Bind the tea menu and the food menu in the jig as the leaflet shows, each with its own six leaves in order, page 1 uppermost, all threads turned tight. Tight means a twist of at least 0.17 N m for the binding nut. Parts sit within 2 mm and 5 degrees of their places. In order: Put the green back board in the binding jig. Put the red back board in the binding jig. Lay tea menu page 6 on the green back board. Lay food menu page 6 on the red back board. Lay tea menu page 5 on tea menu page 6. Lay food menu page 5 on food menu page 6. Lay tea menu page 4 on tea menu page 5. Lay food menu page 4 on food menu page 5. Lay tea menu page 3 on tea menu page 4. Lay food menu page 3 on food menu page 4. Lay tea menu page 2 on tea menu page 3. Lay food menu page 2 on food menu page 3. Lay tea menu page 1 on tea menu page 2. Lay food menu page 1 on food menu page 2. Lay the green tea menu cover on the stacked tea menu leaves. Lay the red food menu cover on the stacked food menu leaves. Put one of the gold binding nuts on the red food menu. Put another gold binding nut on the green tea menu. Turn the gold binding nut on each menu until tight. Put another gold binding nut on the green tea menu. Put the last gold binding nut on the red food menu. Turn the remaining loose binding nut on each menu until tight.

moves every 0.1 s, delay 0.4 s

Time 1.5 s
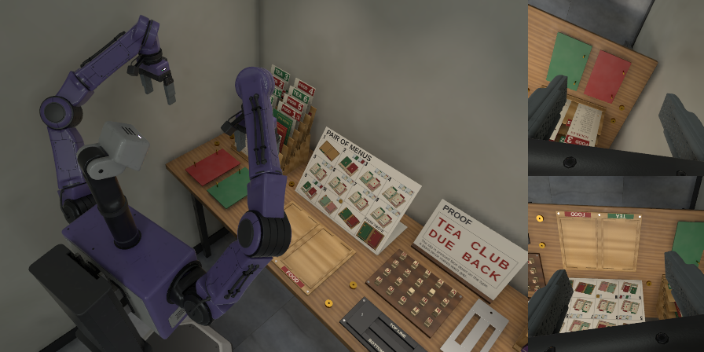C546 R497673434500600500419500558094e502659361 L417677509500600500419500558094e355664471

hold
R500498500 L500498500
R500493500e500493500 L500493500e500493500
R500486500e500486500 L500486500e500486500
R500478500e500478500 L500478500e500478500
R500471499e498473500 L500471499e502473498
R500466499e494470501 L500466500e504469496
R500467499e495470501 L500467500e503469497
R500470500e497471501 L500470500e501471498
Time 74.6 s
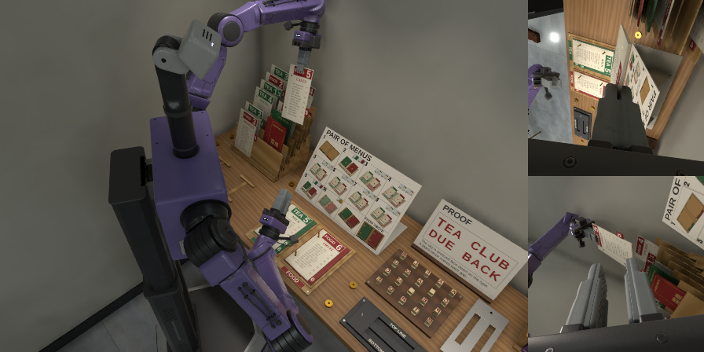C546 R522732459536454581554581522022e517728337 L535679549484590460573539557002e472628527

L491535435475495509500
L491534438476495509500e507508506
L493526455482496506500e506507504
L496514474e505504502
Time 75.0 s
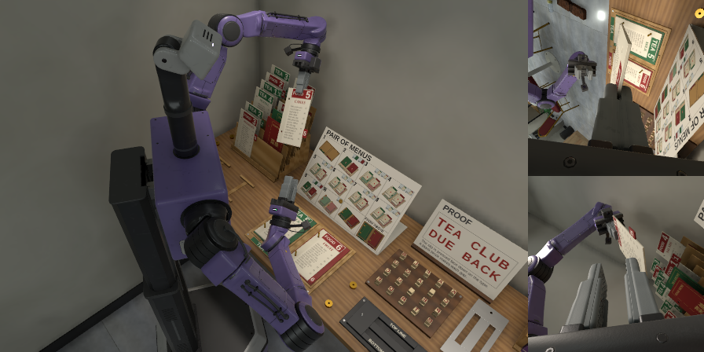C546 R525723462525448581558576531022e523724340 L533690529477573436566560545002e472629528

L498505490496499501500
hold
L499501499
hold
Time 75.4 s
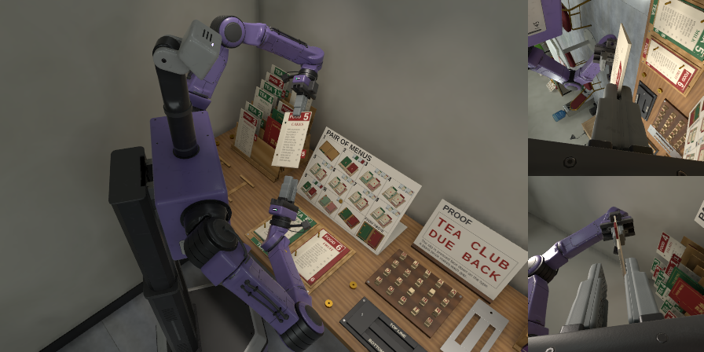C546 R525723462525448581558576531022e523723340 L531699511475554420559575532002e473632530

R502497504
R504492512
R506487519
R507485524
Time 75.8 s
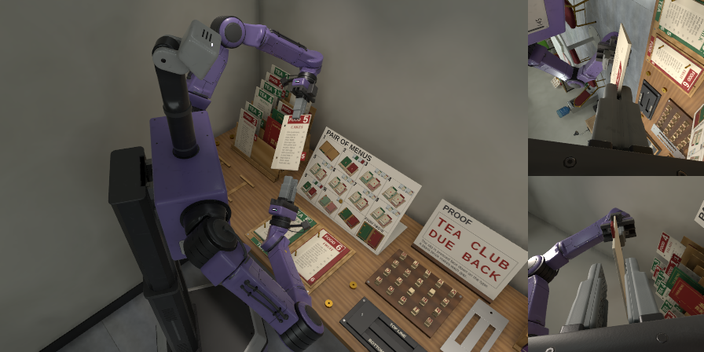C546 R524723462525448581558575531022e523723340 L530700510475552419558575530002e474632531

R506487521
R504491514
hold
hold
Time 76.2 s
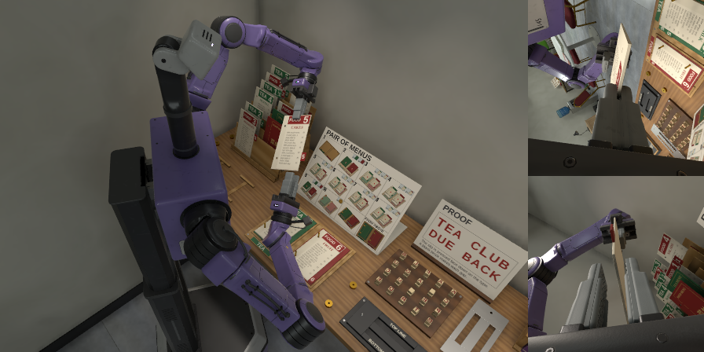C546 R526721466525448581558575531022e524724342 L530700510475552419558576531002e474632531

R500500499500500500478
hold
hold
hold
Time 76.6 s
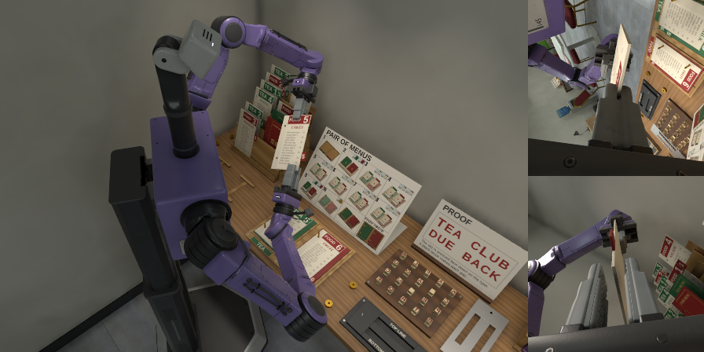C546 R527718471525448581558575531022e526724346 L530700510475552419558576530002e474632531

hold
hold
L500499500500500500511
hold
hold
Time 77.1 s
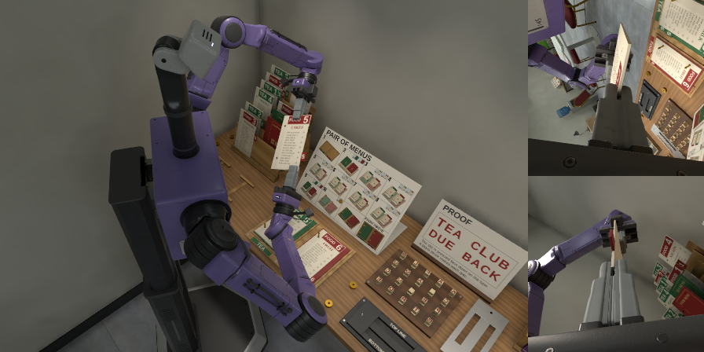C546 R527718471525448581558575531002e526724346 L530700510475552419558576530002e474632531

hold
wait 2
R499506491499500502500 L500496507502501501500
R499519475497501505500 L501487521505502501500
R501532459494503509500 L500481531510504503500
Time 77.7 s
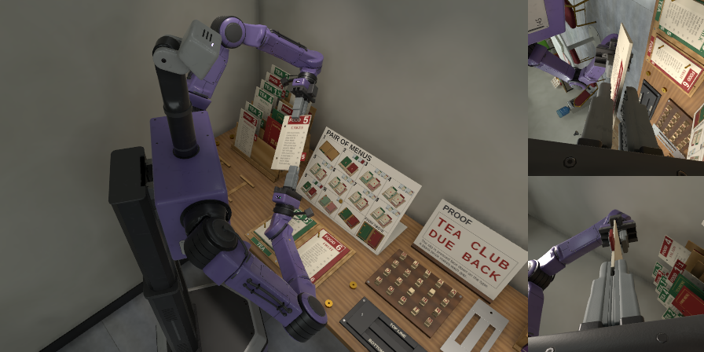C546 R527718471525448581558575530002e526724346 L530700510475552419558576530013e474632531

R505540450492504512500 L495479534516506504500
R508543447490505514500 L491482531521508504500
R511544447489507515500 L490486530523508503500
R511546447489509516500 L492490531524508502500
R512547447490511516500 L494495533524507500500
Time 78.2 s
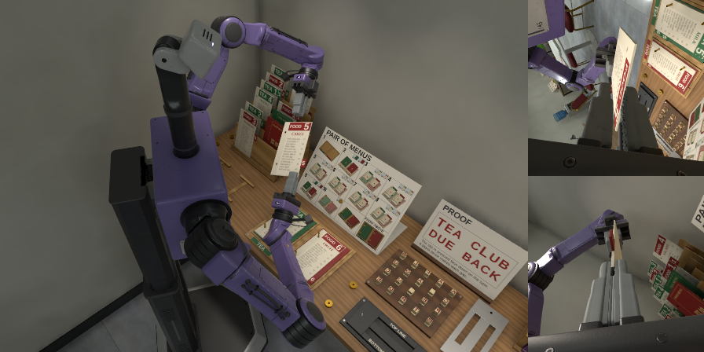C546 R527723465528452583555579527002e523723340 L531697515473555421558575533013e474632531

R512548448490512515500 L497501535525505497500e501488479
R514548448491514514500 L500508535525503494500
R514548448492516513500 L505514534524501491500
R514549447492517513500 L508521532523499489500
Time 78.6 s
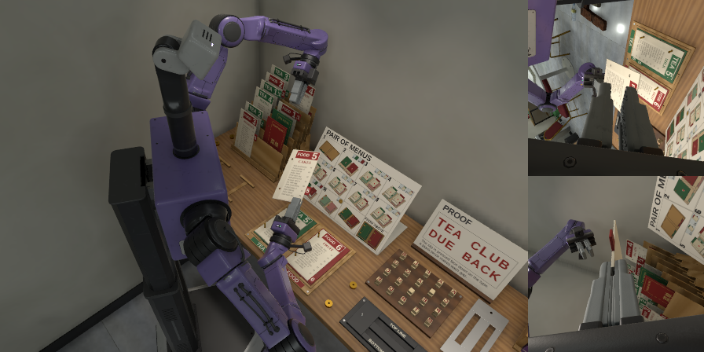C546 R530737448541467585543589514002e516718326 L528692525465571439558568545013e473629527

R513549449493518512500 L512526532522497487500
R512549452494517512500 L514530532521495486500
R510548462495514509500 L513527526517495488500
R506547477497509506500 L508518517511497492500
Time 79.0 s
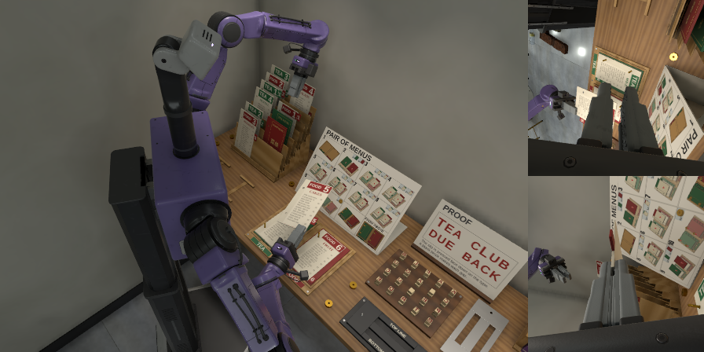C546 R534753431557484581528596500002e508715317 L528694536467586461563551559013e473626521

R503539490
R501525497
hold
L500500500
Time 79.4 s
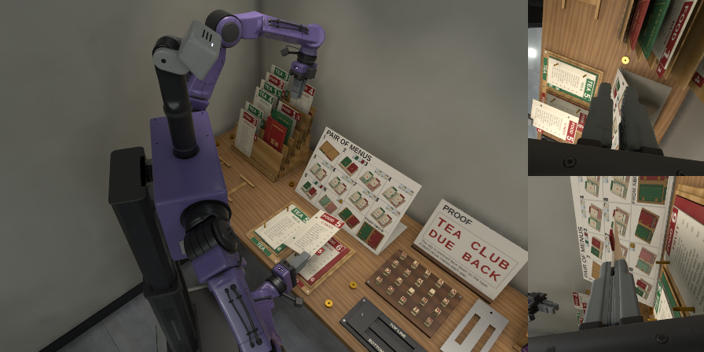C546 R538768415572498569514598489002e503714314 L532702546481596481566527570013e472624519

hold
hold
R500502501 L486504518500501502500
R500503501501500499500 L471508537499503504500
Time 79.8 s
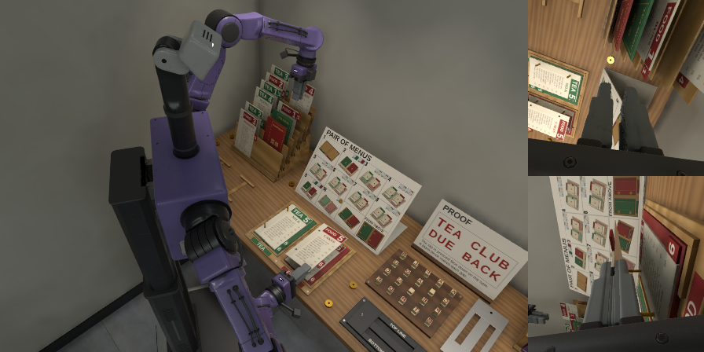C546 R539778412575500567511598487002e504719317 L533705548484598485566522572013e472623518

R500505501 L459512554498505505500
R500506501 L455514560498505504500
R500507501 L456516562499505502500
R500509501 L458517561500504500500
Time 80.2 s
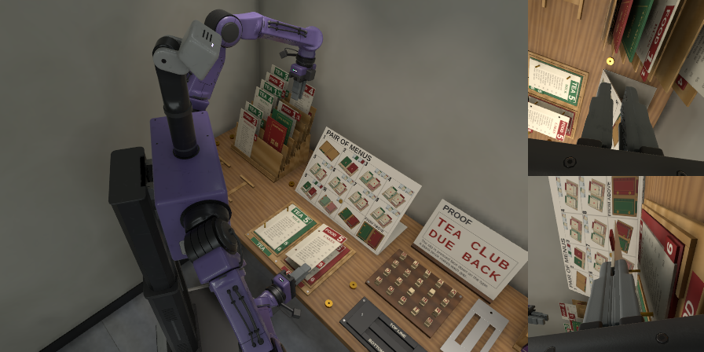C546 R539779412575500567511599487002e504719317 L531705550483598485566522572013e472623518

R500511500 L461517561501504497500
R500512499 L463519560502503495500
R500512500 L467527552502503494500
R499511500 L472534540502502494500
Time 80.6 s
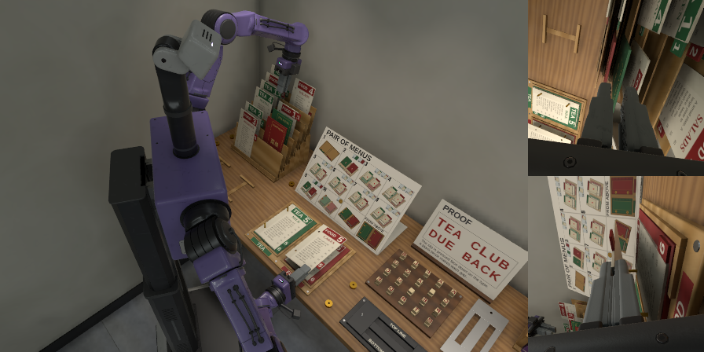C546 R539781413575499567512598487002e504720318 L517710569479596484569526568013e468627528

L482529523
L491517511
R500501500500500500500
hold
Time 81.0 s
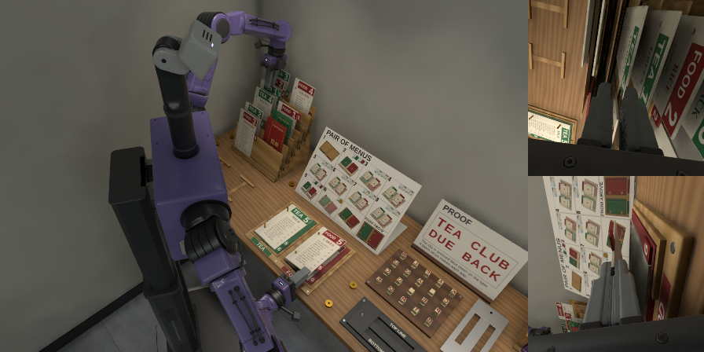C546 R539784413575499567512598488002e504723320 L506716588483598486572522565013e462632538

hold
hold
L500508500
R500500500 L499514499
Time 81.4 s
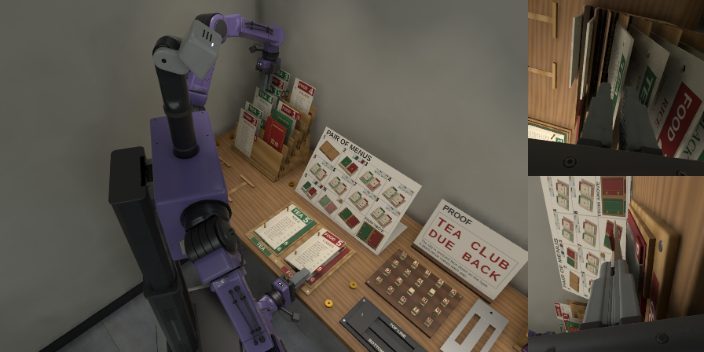C546 R539786413575499566512598487002e504724320 L503722592486598487573520565013e459635542

L498521497
L498521498
L499515499
L499508499
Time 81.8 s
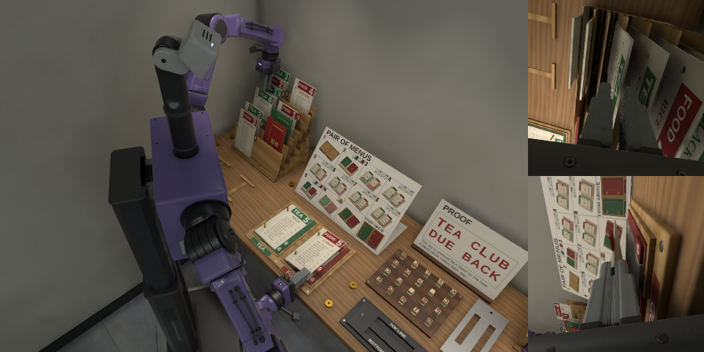C546 R539786413575499566512598487002e504724321 L503723592486598487573519565013e459635542

hold
R500500500500500500511 L500501499500500500487
L500500500
hold
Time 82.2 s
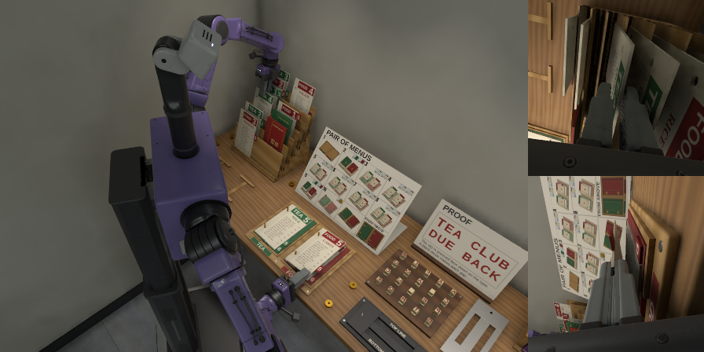C546 R539786413575499566512598487002e504724321 L502729591486598487573519565013e460637543

hold
L501500501501500499500
hold
R499499498 L501496501
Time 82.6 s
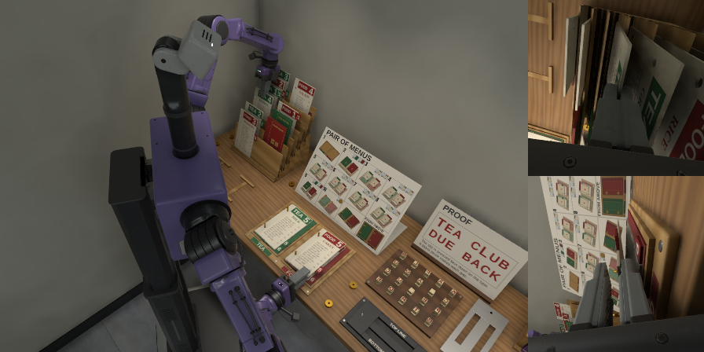C546 R539786413575499566512598487013e504724321 L502730591485598487573520565002e460637543

R496498486 L503477503
R493497474 L506455505
R488498469 L508436507
R486495473 L508427507
R487478488501499498500 L508425507503500497500
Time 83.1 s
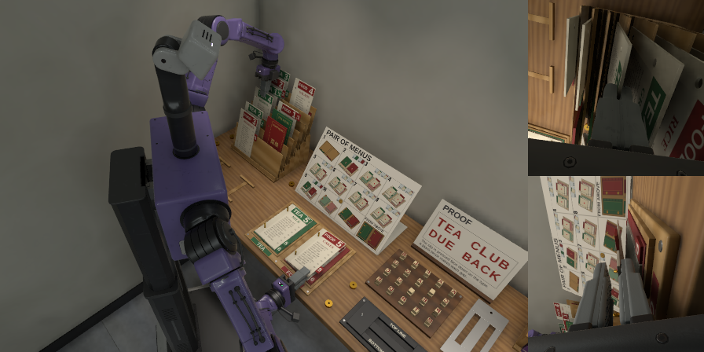C546 R539786413575499566512598487013e504724321 L502730591485598486573521565002e460637543

R491458504502497496509 L507426507503500497500
R493445526505492492500 L507427507504500496500
R492443543507488488500 L507429505503500496500
R491445555508485485500 L507442494500501499500
